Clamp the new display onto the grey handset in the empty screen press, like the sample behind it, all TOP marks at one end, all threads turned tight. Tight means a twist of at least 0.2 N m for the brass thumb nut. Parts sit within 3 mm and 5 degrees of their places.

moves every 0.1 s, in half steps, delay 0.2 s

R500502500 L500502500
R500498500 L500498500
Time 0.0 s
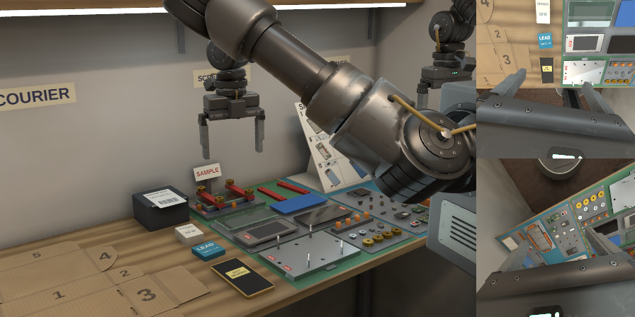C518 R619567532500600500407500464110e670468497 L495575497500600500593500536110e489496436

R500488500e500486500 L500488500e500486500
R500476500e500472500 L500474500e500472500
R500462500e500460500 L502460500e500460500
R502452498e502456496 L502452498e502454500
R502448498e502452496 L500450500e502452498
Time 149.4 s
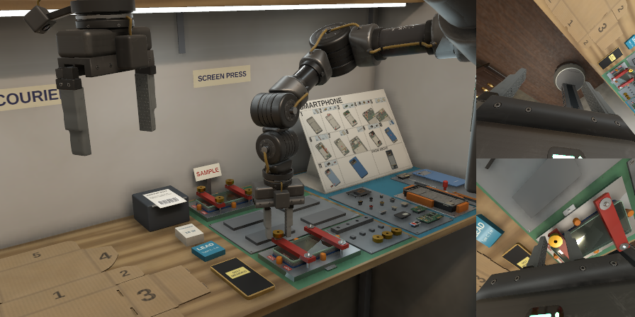C518 R519626501500600500596500529035e554523537 L464538389500600500543500590110e502459340

R500500500500372500500
R502502500498370500500e498500500
R500502502498372500500e500504502
R500502502500372500500e502502502
R498502500500372500500e500498498
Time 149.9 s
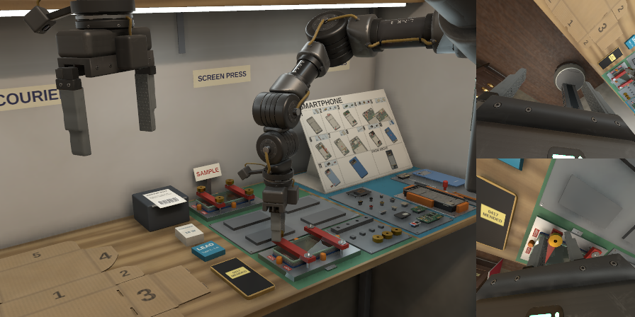C518 R519626501500600500526500596035e552518535 L464538389500600500543500590110e502459340

R500504498500372500500e498502498
R500502500500372500500e502502502
R502502500500372500500e502502502
R500500502500372500500e500496500
R502504500500372498500
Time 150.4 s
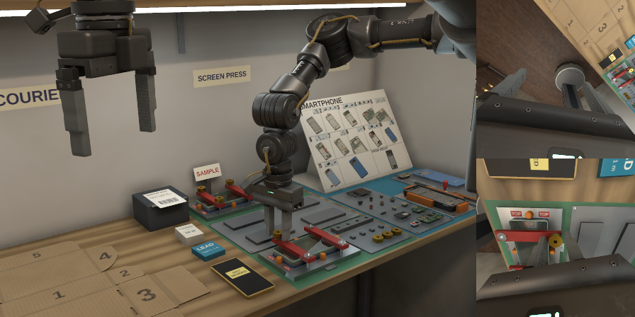C518 R519626501500600500418500557035e552519535 L464538389500600500543500590110e502459340

R500502500500382498485
R498500500500422500500
R502502498500466500500
hold
hold
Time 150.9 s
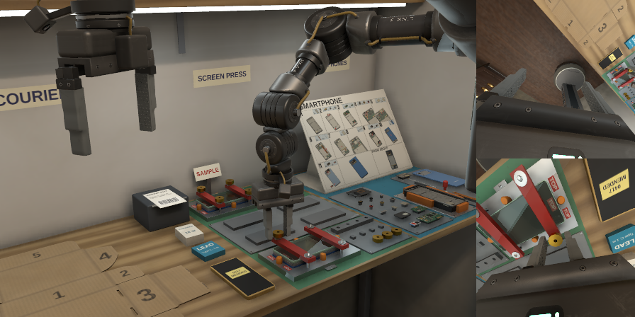C518 R518626501500600500406500465035e551515533 L464538389500600500543500590110e502459340

hold
R500502500500502500494
hold
hold
hold
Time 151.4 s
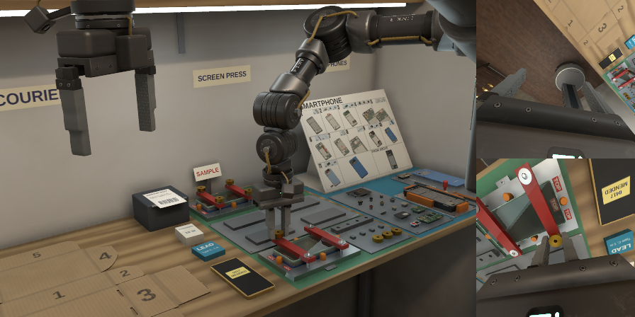C518 R519626501500600501409500459025e551515533 L464538389500600500543500590110e502459340

R500502500500546500500
R500502500500592500500
R500502500500616500500
R500502500500618502500
R500502500500620502500
R500502500500620502500
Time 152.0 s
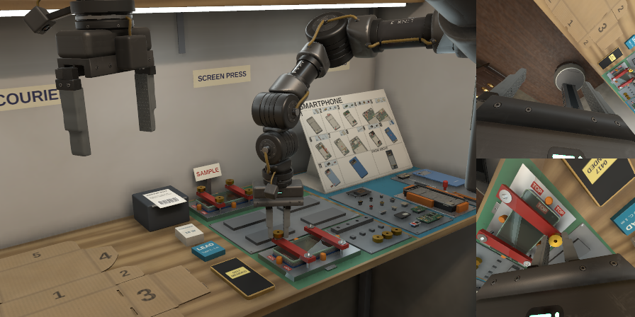C518 R519626501500600501400500509024e552519535 L464538389500600500543500590110e502459340

R500502500500620500500
R500502500500620500500
R500502500500620500500
R500504500500618502500
R500504500500618500500e508522504
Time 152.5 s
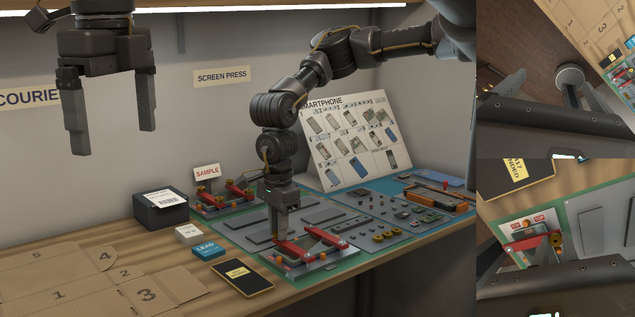C518 R519626501500600500458500591024e555527538 L464538389500600500543500590110e502459340

R500504500500620500500
R500504500500620500500
R500504500502620500500e502506500
R500504500502618500500e498498498
R500504500502620500500e498496498
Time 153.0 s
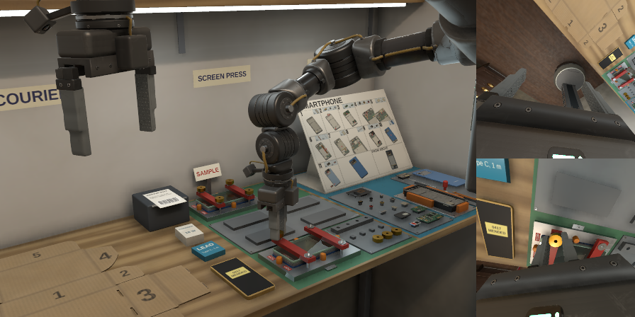C518 R519626501500600500558500582024e558533540 L464538389500600500543500590110e502459340

R500504500500618500500e500500500
R500504500500620500500e500498500
R500504500500620500500
R500504500500620500500e500498500
R500504500500620500500
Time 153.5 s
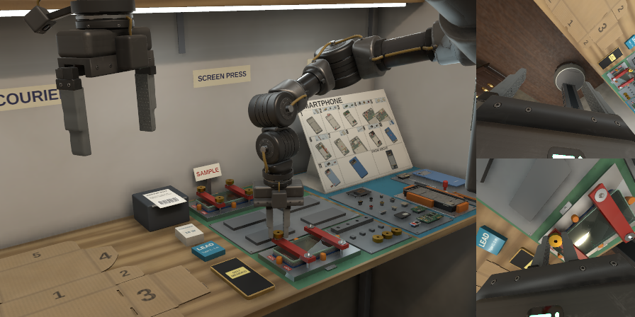C518 R519626501500600500600500502024e558533539 L464538389500600500543500590110e502459340

R500504500500620500500e496494498
R500504500500620500500
R500504500502618500500e496492498
R500504500502618500500
R500504500500612500500e502508500
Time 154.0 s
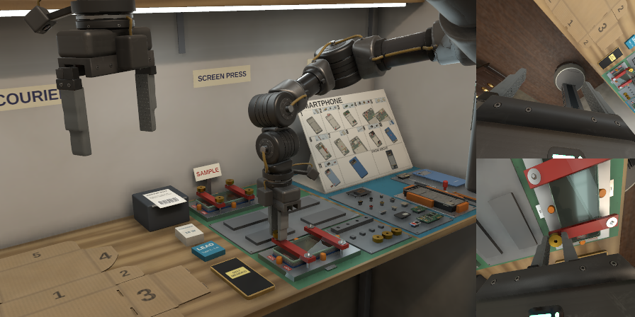C518 R519626501500600500542500409024e558533540 L464538389500600500543500590110e502459340

R500504500500574500500
hold
hold
R500504500500500500500
hold
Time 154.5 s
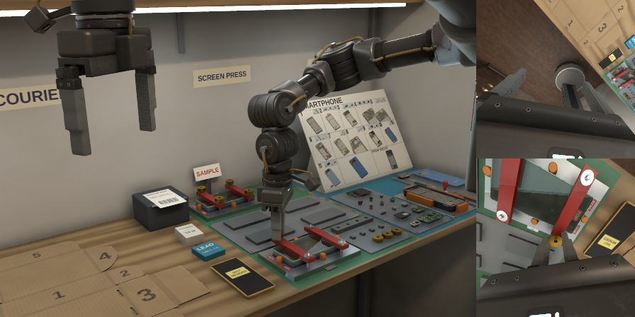C518 R519626501500600500470500405024e558534539 L464538389500600500543500590110e502459340

R500504500500500500511
hold
hold
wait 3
R502496500
R506486502
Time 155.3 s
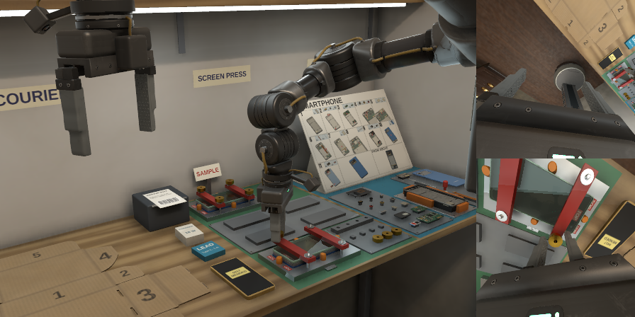C518 R519626501500600500470500405035e558534539 L464538389500600500543500590110e502459340

R520480505500492500503e509480518
R544484508500476500500e515468529
R560490510500452500500e521468535
R562496512500426500500e523476533
R552500510500410500500e521484527
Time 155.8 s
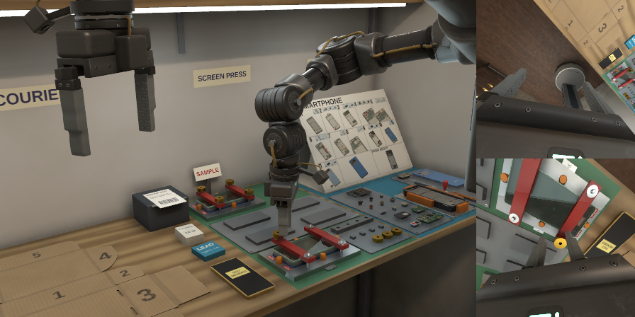C518 R524623502500600500481500402038e560531543 L464538389500600500543500590110e502459340

R546502510500404498500e517482523
R542502507500402498500e515482521
R542502507500402498500e513486516
R542502505498398500500e515488517
R542502507498398500500e519496519
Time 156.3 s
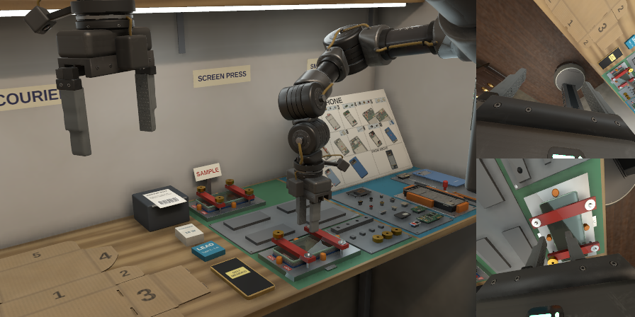C518 R537622504500600500557500418038e564526549 L464538389500600500543500590110e502459340

R540502507500400500500e519500519
R542504507500402500500e517500515
R540502507500400500500
R540502507500400498500
R542502507500400498500
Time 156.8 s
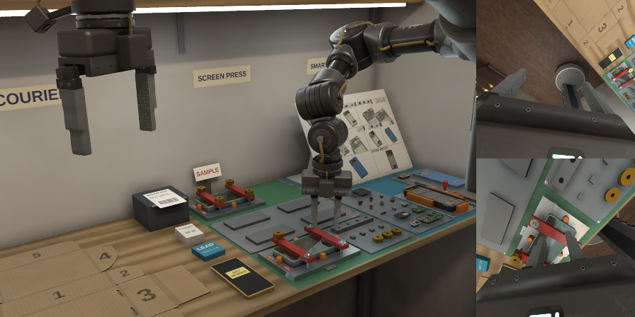C518 R547622506500600500600500492038e569524554 L464538389500600500543500590110e502459340

R542504507500400500500
R542504507500400500500e515494515
R542504507500400500500e514494510
R540506507500400500500e516496513
R540508507500398500500
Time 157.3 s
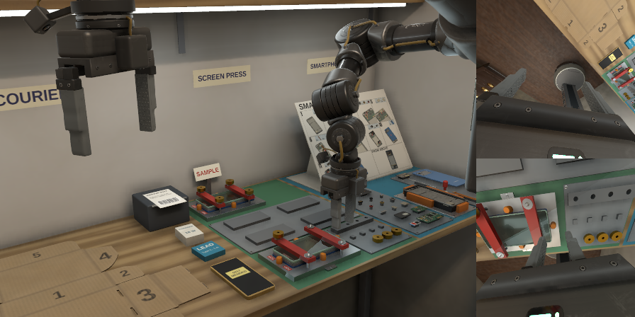C518 R558623508500600500570500572038e573523558 L464538389500600500543500590110e502459340

R540510505500400498500
R544512508500400498500
R546512510498404500500
R548514508498410500500e529512517
R546514508500424500500e527516515
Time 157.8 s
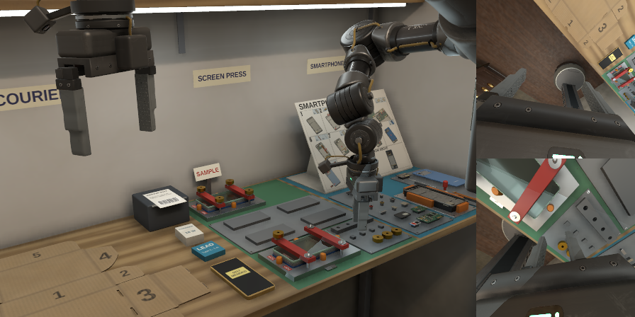C518 R568624510500600501489499599038e578524561 L464538389500600500543500590110e502459340

R542512507500448500500e533522515
R532510505500472500500
R520508503500488500500
R508506502
hold
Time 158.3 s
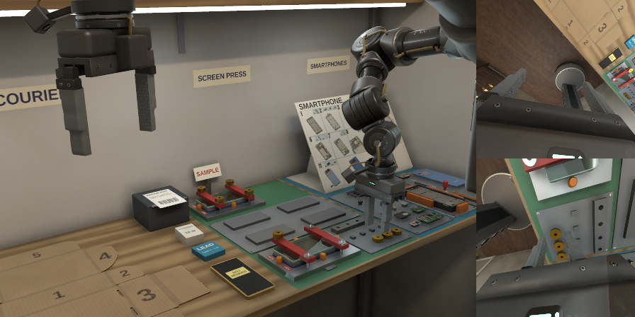C518 R578627511500600500443500582038e586528565 L464538389500600500543500590110e502459340

R500502500
hold
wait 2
R500514500
R502526500
R502538500
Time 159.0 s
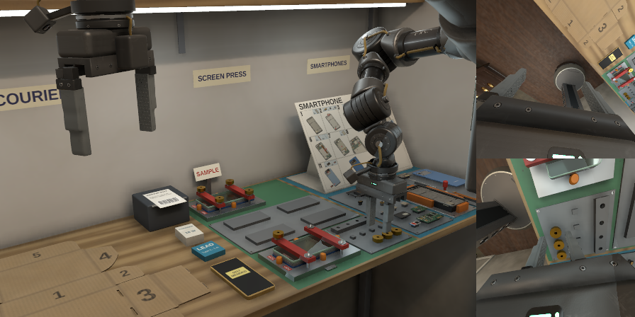C518 R579627512500600500443500582038e587529565 L464538389500600500543500590110e502459340

R500542500
R500534500
R500520500500500500483
hold
hold
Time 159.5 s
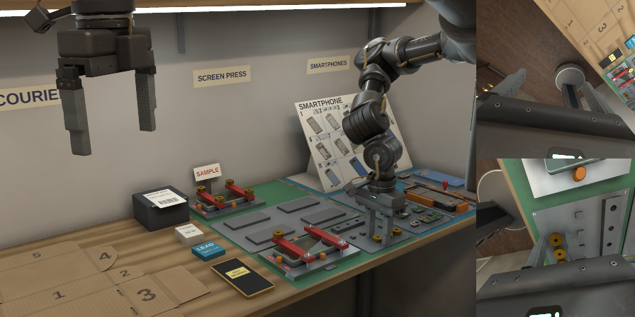C518 R579635512500600500443500582038e588535565 L464538389500600500543500590110e502459340

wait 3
R502502500500500500493
R502502500500498500504
hold
R500502500500500500500
R500500500
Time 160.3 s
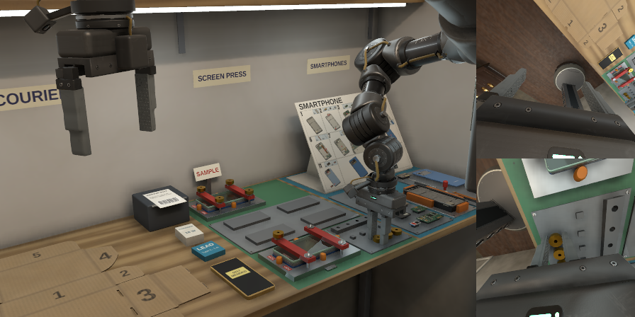C518 R579636512500600500443500582025e589536565 L464538389500600500543500590110e502459340

R500490500
R498476498500498500500
R486458490500490500500
R471448479500480500500
R453454468500458500500e435458468
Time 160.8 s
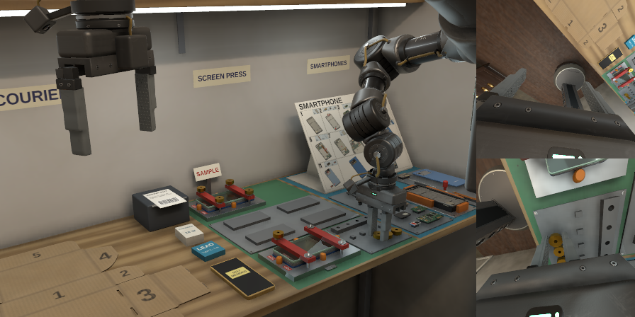C518 R579632511500600500442500581025e588534565 L464538389500600500543500590110e502459340

R443466460500436498500e425464457
R439480458500422498500e430474453
R440488456500418500500e436482452
R439494458500418502500
R441498458498418500500
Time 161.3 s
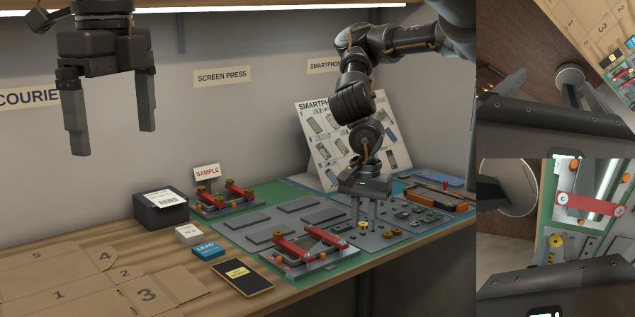C518 R568623503501600500414501551025e573525557 L464538389500600500543500590110e502459340

R440500456498418500500
R438500456500416500500
R438502456500418502500
R438502456500420500500e456488446
R438502456500428500500e456486440
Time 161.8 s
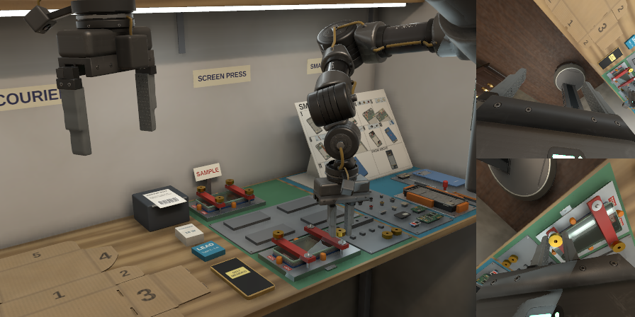C518 R552622493500600500402500481025e560523545 L464538389500600500543500590110e502459340

R436502454500440500500
R445506460500464500500
R455510468498484502500
R477512483
R492510494
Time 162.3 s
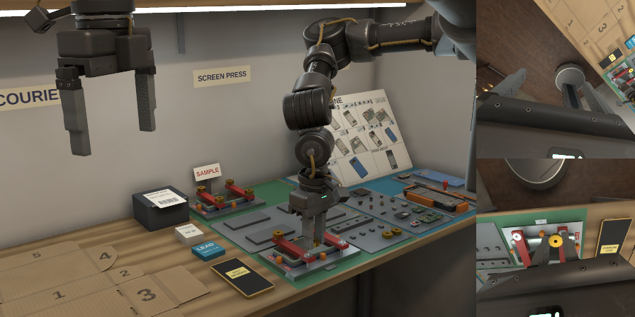C518 R535622480500600500427501431025e550521531 L464538389500600500543500590110e502459340

hold
hold
hold
hold
hold
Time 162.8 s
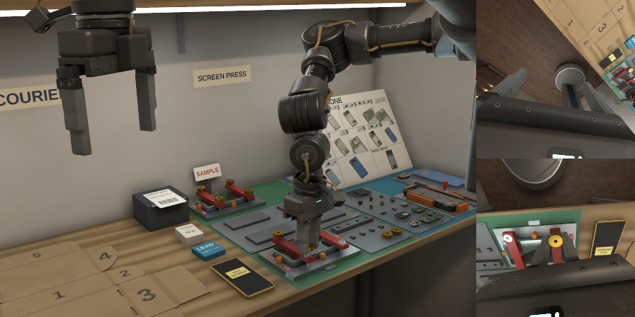C518 R533623479500600499428499431025e549522529 L464538389500600500543500590110e502459340

R500504502
R502506502
R502510502
R500510500
R500510500
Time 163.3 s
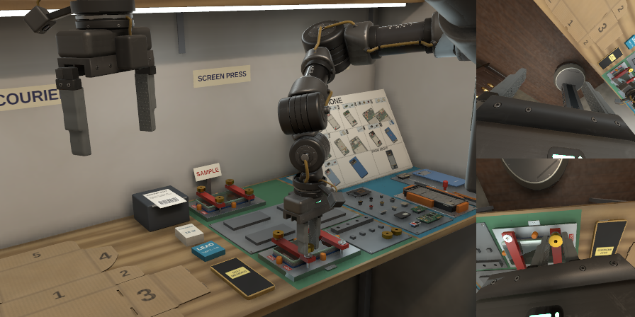C518 R533624479500600500428499431025e549522529 L464538389500600500543500590110e502459340

R500510500502500500500
R500508500
R500502500500500500500
hold
hold
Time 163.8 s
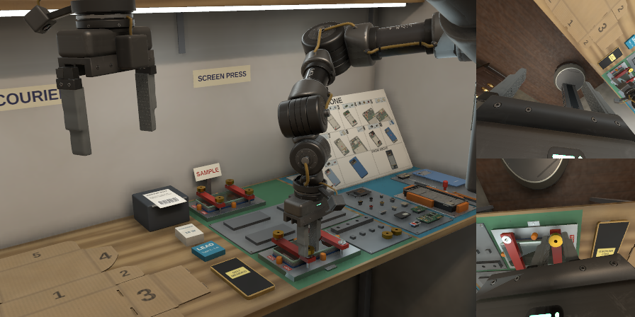C518 R534625479500600500428500431025e549523528 L464538389500600500543500590110e502459340

hold
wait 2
R500502500498550500500
R500502500498600500500
R500502500500626500500
R500502500500626500500
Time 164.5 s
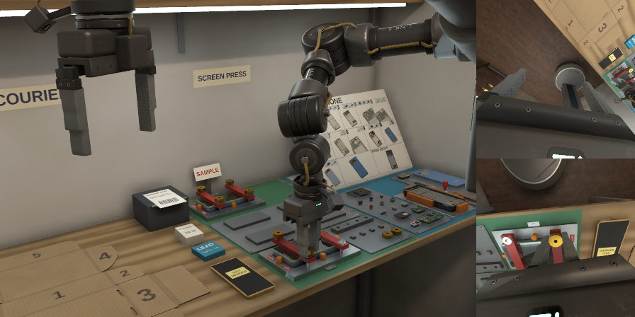C518 R534625479500600500421500439025e549524529 L464538389500600500543500590110e502459340

R500502500500628500500
R500502500500628500500
R500502500500630500500e502504502
R500502500500628500500e498496498
R500502500500626500500e500500500
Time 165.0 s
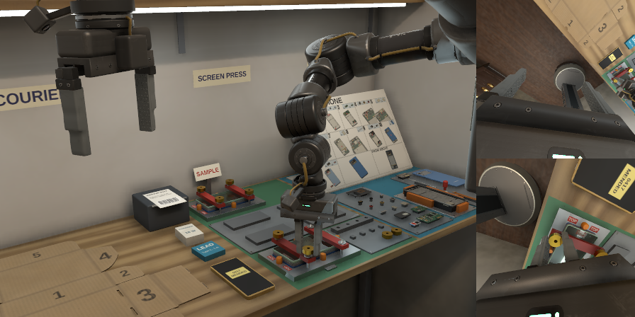C518 R533625479500600500406500533025e552531531 L464538389500600500543500590110e502459340

R500502500500628500500e498496498
R502502502500628500500
R502502500500628500500e500504498
R502502502500628500500e500500500
R502502500500628498500e500500500
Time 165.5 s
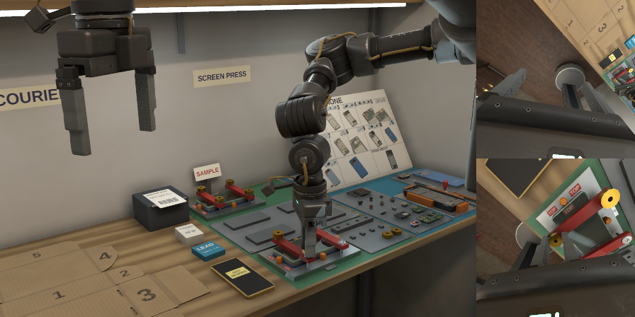C518 R533625479499600500500500600025e551531531 L464538389500600500543500590110e502459340

R502502500500630498500e498496498
R502502500500628500500e498494500
R502502500500628500500
R502502500500628500500e500500500
R502502500500628500500e500500500
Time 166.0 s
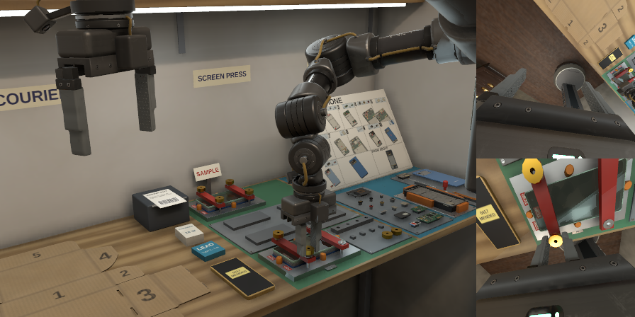C518 R533625479500600500585500553025e551530531 L464538389500600500543500590110e502459340

R502502500500626500500e500500500
R502502500500628500500e500500500
R502502500500620500510
R502502500500580500500e502504502
R502502500500532500500
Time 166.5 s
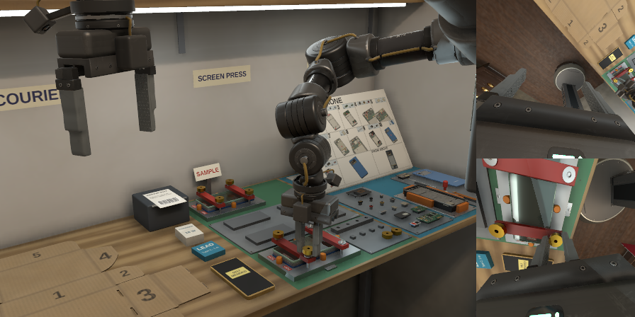C518 R534625479500600500579500438025e552531531 L464538389500600500543500590110e502459340

R500502500500506500500
R500502500500492500500
R498504500500450500500
R500504500500404500500
R500502498500378500500e490474494
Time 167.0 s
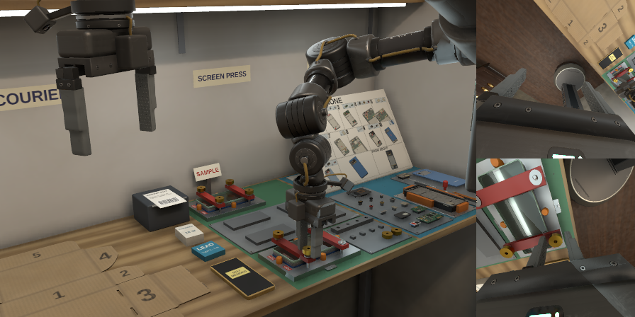C518 R534625479500600500552500415035e552531531 L464538389500600500543500590110e502459340

R500500500500372500500
R500502500500372500500
R500502500500370500500e490470492
R500502500500372500500
R500500500500372500500
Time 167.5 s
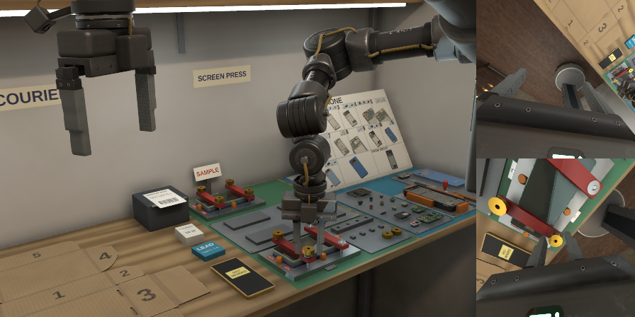C518 R533625479500600500599500486035e550526530 L464538389500600500543500590110e502459340

R500502500500372500500
R500502500500374500500e490472488
R500502500500372500500
R500502500500372500500e496490494
R500502500500372500500
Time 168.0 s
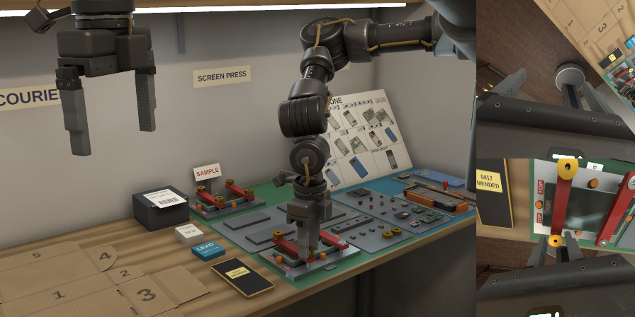C518 R534625479500600500546500589035e547520526 L464538389500600500543500590110e502459340

R500502500500372500500e500500500
R500502500500370500500
R502504500500370500500e504506508
R500502500500370500500
R502502502500372500500e502500504
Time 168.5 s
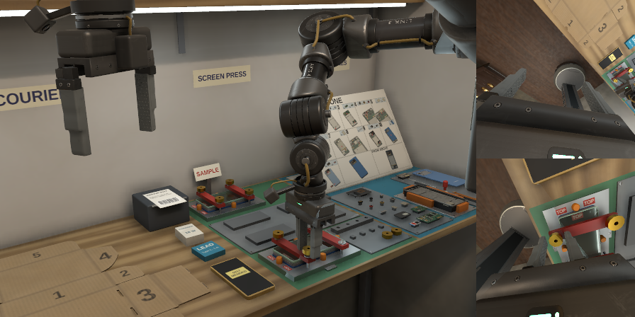C518 R534625479500600500441500580035e546518525 L464538389500600500543500590110e502459340

R498500500500372500500e502500504
R502502500500372500500
R500502500500374500500
R500502500500380500485
R500502500500420500500
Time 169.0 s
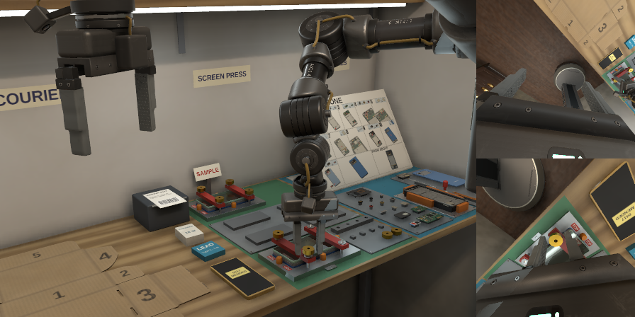C518 R534625479500600500402500481035e546518525 L464538389500600500543500590110e502459340

hold
hold
R502502500500500500500
R502502500500500500493
R502502500500500500504
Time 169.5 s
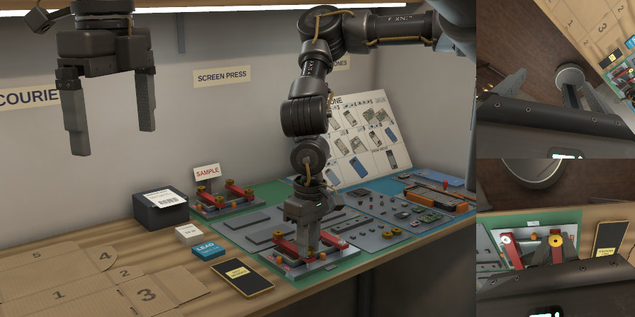C518 R533625479499600500428499431025e545515523 L464538389500600500543500590110e502459340

hold
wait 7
R502502500498550500500
R502502500498600500500
R502502500500626500500
R502502500500628500500
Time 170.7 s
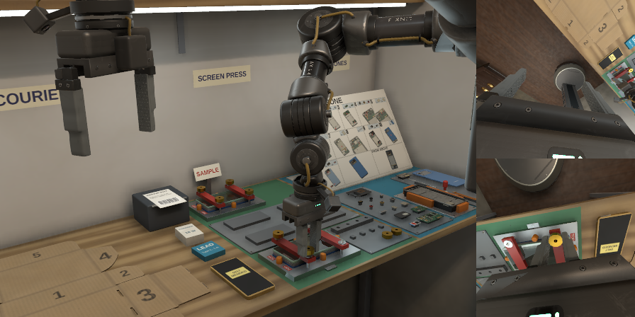C518 R533625479499600500415499447025e546515524 L464538389500600500543500590110e502459340

R502502500500630500500e510526514
R502502500498628500500
R500502500498628500500
R500504500500628500500e508522508
R500504500500630500500
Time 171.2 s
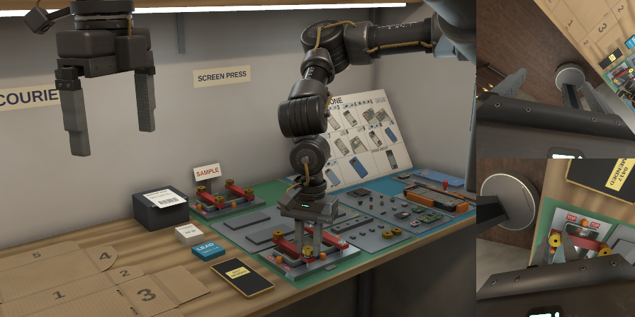C518 R533625479499600500415500553025e548522528 L464538389500600500543500590110e502459340

R500504500500630500500
R500504500500628500500
R502504500500628500500
R502504500500628500500e508522506
R502504500500628500500e500502500
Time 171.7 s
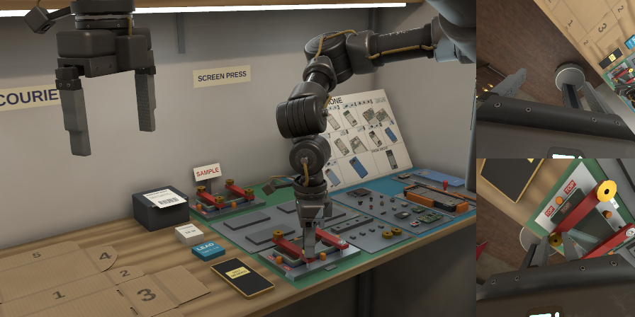C518 R533625479499600500511500599025e551529530 L464538389500600500543500590110e502459340

R502504500500628500500e500498502
R500504500500628500500e500502500
R502504500500630500500e500498502
R502504500498628500500
R502504500498628500500e502502502
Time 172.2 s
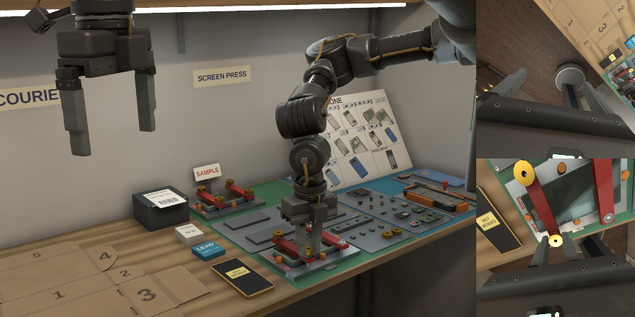C518 R533626479499600500590500543025e551531531 L464538389500600500543500590110e502459340

R502504500500626498500e500500500
R502504500500628498500e500504498
R502504500500620500510e498496498
R502504500500580500500
hold
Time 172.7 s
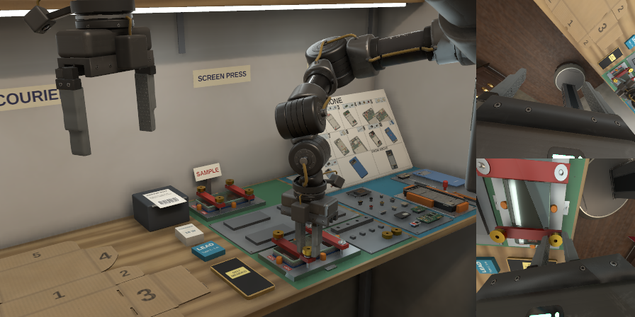C518 R533626479500600500571500430025e552531531 L464538389500600500543500590110e502459340

R500502500500506500500
R500500500500492500500e498492500
R500502500500450500500e494482498
R500502500500404500500
R500502500500380500500
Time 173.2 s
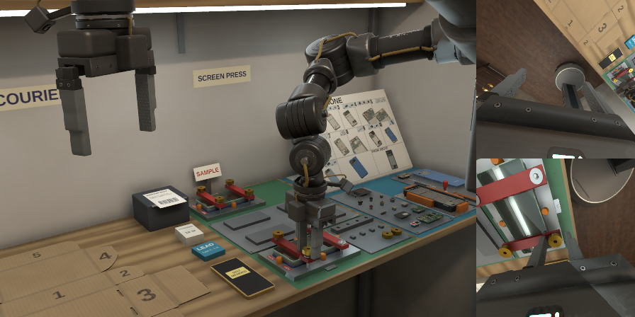C518 R534626479500600500557500418035e551530531 L464538389500600500543500590110e502459340

R500500500500372500500e490472492
R500502500500372500500
R500502500500372500500
R500502500500372500500e490474488
R500502500500372500500
